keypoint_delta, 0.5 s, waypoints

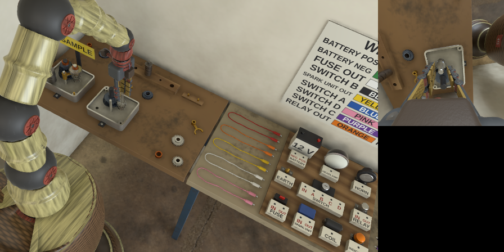R -96 1050 867, 1 100 0, -55 0 -84, 33. Base. Camera 1169, 13 81 57, 99 -16 0

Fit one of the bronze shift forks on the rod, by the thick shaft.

R514475574488501504512500492 B500500500
